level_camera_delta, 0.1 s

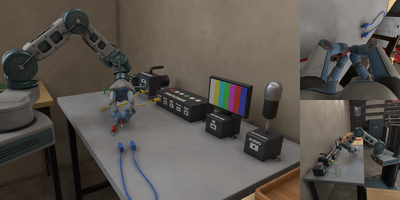R -104 337 824, 7 63 -77, -66 -55 -51, 13, tips 0 -19 157, 13 0 155, 0 13 155, -20 0 157. Base. Camera 391, 0 31 95, 100 0 0

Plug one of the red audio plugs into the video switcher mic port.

R502498502500496500496t500504499i499500500m500499500r506500497 B500500500
